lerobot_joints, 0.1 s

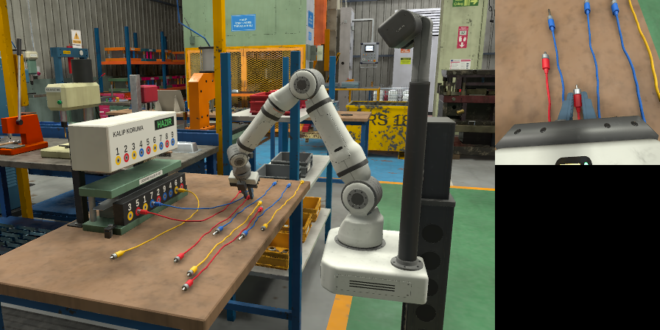R joints 12 24 117 -48 46 118, 501 -220 876, -4 -54 -84, -100 7 0, 14. Torso joints 402. Base. Camera 54 1419 1381, 26 -94 -22, -96 -26 -1
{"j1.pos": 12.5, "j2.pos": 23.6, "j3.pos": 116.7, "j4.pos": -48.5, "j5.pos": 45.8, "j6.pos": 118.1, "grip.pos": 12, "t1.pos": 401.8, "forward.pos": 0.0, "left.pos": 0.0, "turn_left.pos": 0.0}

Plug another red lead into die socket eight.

{"j1.pos": 12.4, "j2.pos": 22.7, "j3.pos": 116.0, "j4.pos": -47.3, "j5.pos": 46.8, "j6.pos": 116.5, "grip.pos": 0, "t1.pos": 401.8, "forward.pos": 0.1, "left.pos": 0.0, "turn_left.pos": 0.0}
